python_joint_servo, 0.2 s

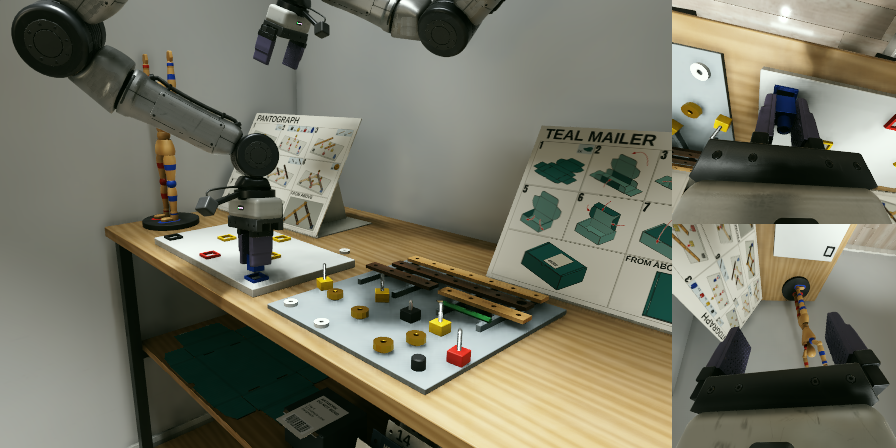R joints 54 -17 -57 73 39 -90 10, 494 237 396, 15 35 -93, -85 53 6, 94. L joints 15 53 -86 112 29 -64 22, 154 259 55, -14 2 -99, 78 62 -10, 22. Torso joints 542. Camera -702 146 336, 97 -3 -25, -3 -100 -1
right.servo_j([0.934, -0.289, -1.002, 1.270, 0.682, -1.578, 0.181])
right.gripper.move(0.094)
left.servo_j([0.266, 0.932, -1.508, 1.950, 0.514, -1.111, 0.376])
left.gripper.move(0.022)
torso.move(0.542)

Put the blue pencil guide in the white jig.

left.servo_j([0.260, 0.923, -1.506, 1.932, 0.510, -1.100, 0.380])
left.gripper.move(0.000)
